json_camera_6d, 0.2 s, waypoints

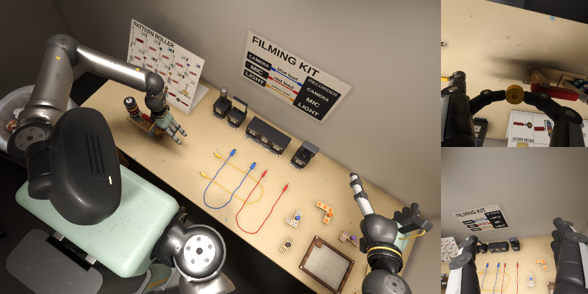R 379 116 641, 37 -61 70, 84 54 2, 126, tips 0 -75 145, 23 74 147, 0 74 147, -23 74 147. L -245 -77 1200, -4 39 92, -88 -46 16, 24, tips 0 22 128, 23 -87 141, 0 -20 130, -23 -87 141. Base. Camera 1217, 4 -39 -92
{"right": {"position": [0.379, 0.116, 0.641], "rotation": [0.395, -0.581, -0.712, 0.839, 0.544, 0.021], "gripper": 0.126, "thumb": [0.000, -0.075, 0.145], "index": [0.023, 0.074, 0.147], "middle": [0.000, 0.074, 0.147], "ring": [-0.023, 0.074, 0.147]}, "left": {"position": [-0.245, -0.077, 1.200], "rotation": [-0.482, 0.798, -0.361, -0.875, -0.457, 0.157], "gripper": 0.024, "thumb": [0.000, 0.022, 0.128], "index": [0.023, -0.087, 0.141], "middle": [0.000, -0.020, 0.130], "ring": [-0.023, -0.087, 0.141]}, "base": [0.000, 0.000, 0.000]}

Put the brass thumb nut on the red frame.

{"right": {"position": [0.379, 0.116, 0.641], "rotation": [0.394, -0.582, -0.712, 0.839, 0.544, 0.020], "gripper": 0.126, "thumb": [0.000, -0.075, 0.145], "index": [0.023, 0.074, 0.147], "middle": [0.000, 0.074, 0.147], "ring": [-0.023, 0.074, 0.147]}, "left": {"position": [-0.287, -0.116, 1.191], "rotation": [-0.153, 0.904, -0.400, -0.987, -0.158, 0.021], "gripper": 0.010, "thumb": [0.000, 0.017, 0.126], "index": [0.023, -0.087, 0.141], "middle": [0.000, -0.011, 0.126], "ring": [-0.023, -0.087, 0.141]}, "base": [0.000, 0.000, 0.000]}
